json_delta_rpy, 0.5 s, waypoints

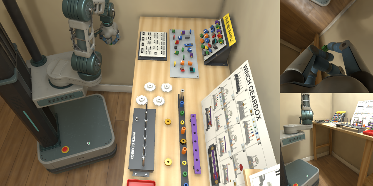R 360 188 755, 4 17 -98, 35 92 17, 0, tips 0 13 140, 17 0 159, 0 -21 98, -17 0 159. Base. Camera 214 -911 1725, 17 57 -81, 96 -29 -1

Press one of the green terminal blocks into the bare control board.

{"arm": {"position": {"x": 0.1, "y": 0.0, "z": 48.6}, "thumb": {"thumb_x": 0.0, "thumb_y": 4.4, "thumb_z": -2.9}, "index": {"index_x": -1.5, "index_y": 0.0, "index_z": -1.2}, "middle": {"middle_x": 0.0, "middle_y": -2.4, "middle_z": -0.7}, "ring": {"ring_x": 1.4, "ring_y": 0.0, "ring_z": -1.2}}}
